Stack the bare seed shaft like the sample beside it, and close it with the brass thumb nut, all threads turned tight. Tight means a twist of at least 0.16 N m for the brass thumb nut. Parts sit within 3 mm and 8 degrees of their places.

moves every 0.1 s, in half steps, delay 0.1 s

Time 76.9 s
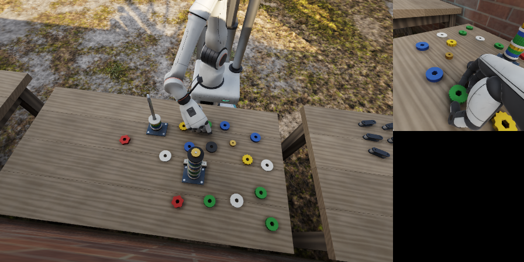C560 R522710379540590515536500407026t522533659i523600661m509562599r486557589l470557580e522577454

Rt501508497i501493497m500500496r500501496l500501497
R500496500m500500496r500501496l500500497
R500492500m500500496r500501496l500501497
R494474500m500500496r499501496l500501497
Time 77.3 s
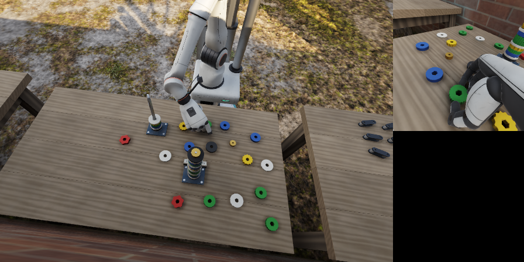C560 R522709379540590515536500407026t522533658i523600660m509562593r486558583l470558575e523577454

R486448500
R476424496t501507498i501492497m500501497r499502498l500501498
R464408494500502500500
R454406492m500502498r500502499
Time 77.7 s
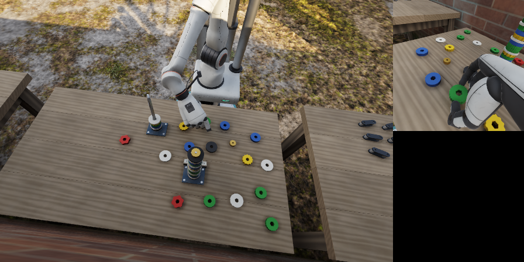C560 R518697378540591514535499406026t522533658i523600660m509562590r486559580l469559573e529576462

R448406490
R446408488502502498500
R444410490
R440412491502502500500
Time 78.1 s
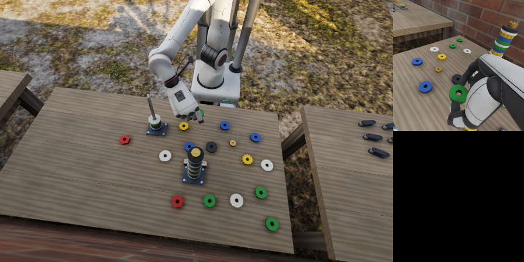C560 R507676376540591513533499406027t522533658i523600659m509564589r486560580l469560573e531576465

R436412489502502500500
R434416489502506498500
R430420491502510498500
R428420493502518500500
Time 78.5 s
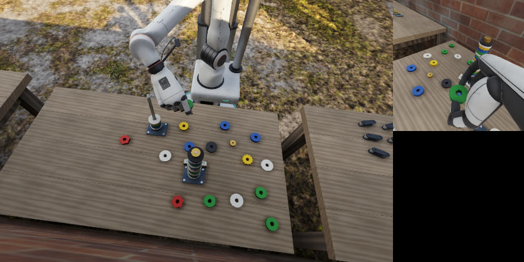C560 R491655374541591511528499404027t522533658i523600659m509564589r486560580l469560573e528576462

R430422497502526500500
R424422497500528500500
R418432497500526500500
R414454499502520500500
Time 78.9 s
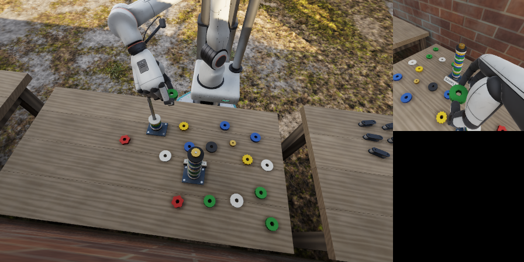C560 R476640373542591504511499401027t522533658i523600659m509564589r486560580l469560573e525577460

R410476499502512500500
R424500497
R450524498
R476526498
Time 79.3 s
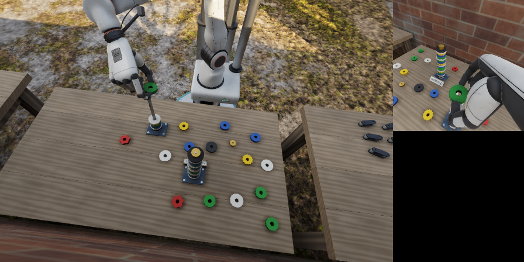C560 R459636372543590502503500400027t522533658i523600659m509564589r486560580l469560573e515578455

R492514500
hold
hold
R502500500
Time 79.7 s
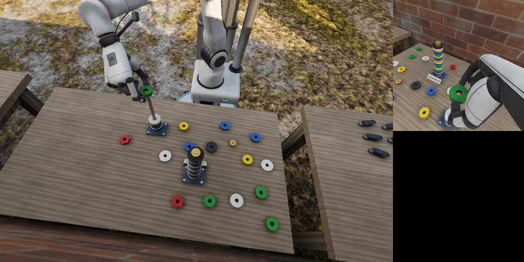C560 R457639372543590502503500400027t522533658i523600659m509564589r486560580l469560573e514578455

R502506500
R504516502
R504524502498502500500
R502524500
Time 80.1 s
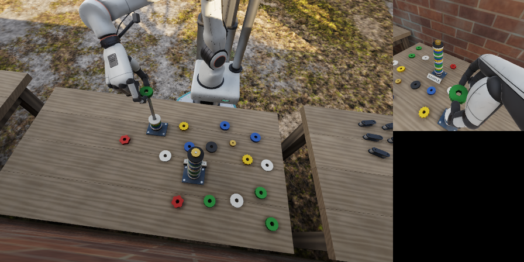C560 R457643372543590501503500400027t522533658i523600659m509564589r486560580l469560573e514578455

R502526500
R502530502
R500542502
R500562500
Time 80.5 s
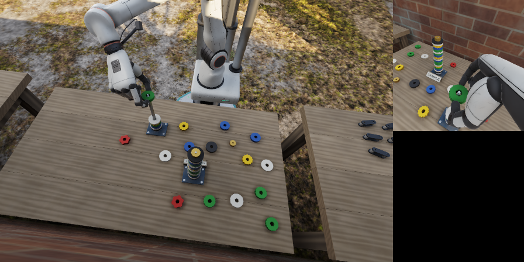C560 R457649372543590501502500400027t522533658i523600659m509564589r486560580l469560573e514578455

R500578500
R502580500
R502578502
R502578502500500502500
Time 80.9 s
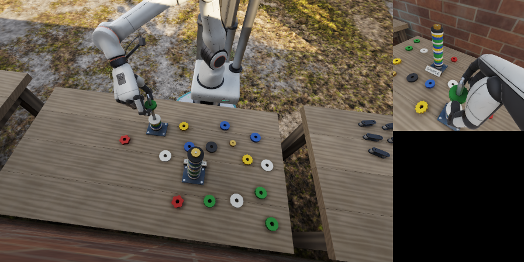C560 R457668372543590501503500400027t523533658i523600659m509564589r486560580l469560573e510579452

R500578500
R500578500
R500564502
R502540502
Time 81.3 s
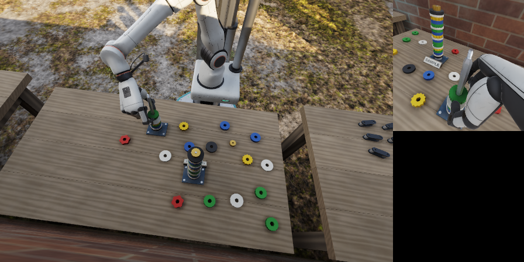C560 R457683372543590501503500400027t523533658i523600659m509564589r486560580l469560573e504581449

R502514500
R502504502t501508497i501494498
hold
hold
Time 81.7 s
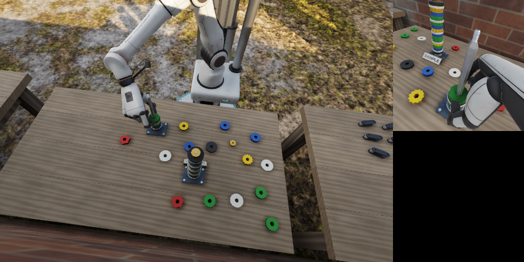C560 R457687372543590501502500400027t523533657i523600659m509564589r486560580l469560573e504582449

hold
R500500500t500504499i500496499
R494498500t500500501i500499500
R472486494502504500500t500499502i500501502
R448472482500510500500t498499504i499502504
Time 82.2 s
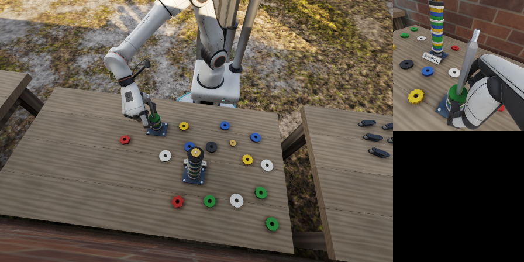C560 R453685371543590500500500400029t523532658i523601660m509564589r486560580l469560573e503582449

R444452462500520500500i499502503
R458442444500530500500t498499502m500499504r500499502l500499502
R475434430500536502500t500498501i500501500m500498509r500498506l500500504
R489432422500536502500m500497511r500498505l500498506
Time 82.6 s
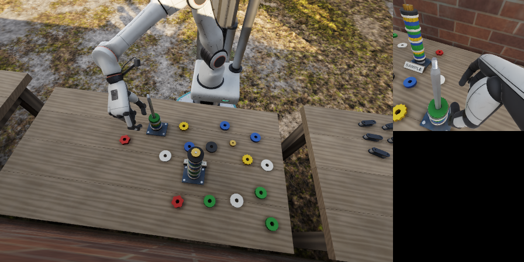C560 R445675360543590493481501402030t521531661i522603663m509563593r486559582l469559574e503582448

R497432416498536502500t501498500i500502500m500499510r500498509l501497508
R503434412498534502500m500500507
R509438410498532502500t500499500m500501505r500499506l501498504
R511442410498530502500l501500502
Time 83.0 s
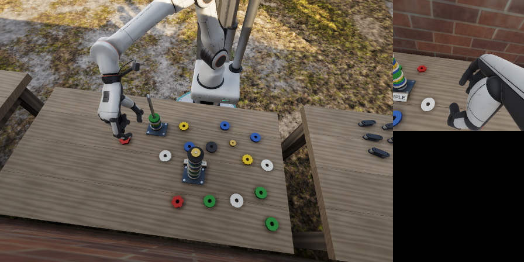C560 R444661340539590483458501409032t523529661i522604663m509561604r486557591l469556582e508581446

R517446408498530502500r500500503l501500502
R525452406498528502500
R535460406498526502500
R541466404496528502500
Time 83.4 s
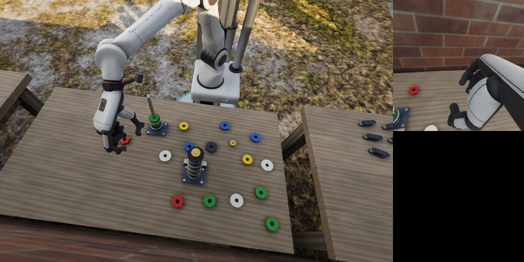C560 R449652319535591476440502420033t522529661i522605663m509562605r486557594l470556584e510581441

R549474408496526502500
R555480410498526502500
R563488409498526502500
R569496413498526502500
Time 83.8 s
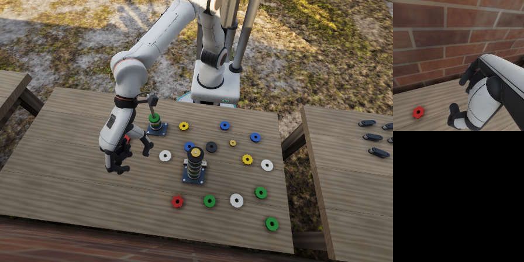C560 R461648296528591469424501435033t522529661i522605663m509562605r486557594l470556584e513583434

R573502419498524502500
R575506419498524502500
R577512425498524500500
R581518427498524500500
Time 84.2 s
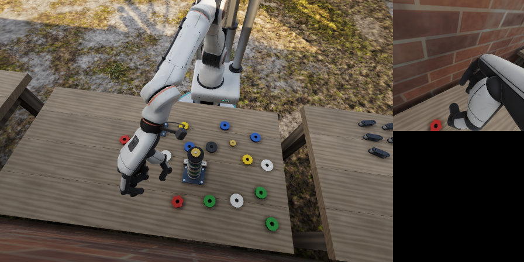C560 R475650280522591464414501448033t522529661i522605663m509562605r486557594l470556584e518587423

R579524433498526502500
R581528437498528500500
R585534441498528500500
R586540447500530500500
